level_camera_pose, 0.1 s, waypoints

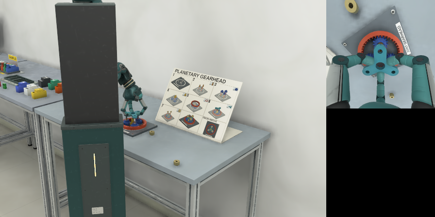R -147 679 1773, 0 100 0, -98 0 21, 31, tips 0 -24 135, 20 12 134, -20 12 135. Base. Camera 745, 0 34 94, 100 -1 0
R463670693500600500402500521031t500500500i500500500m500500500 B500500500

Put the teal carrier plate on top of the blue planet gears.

R463672693500600500402500521016t500506497i492495495m507496497 B501500500
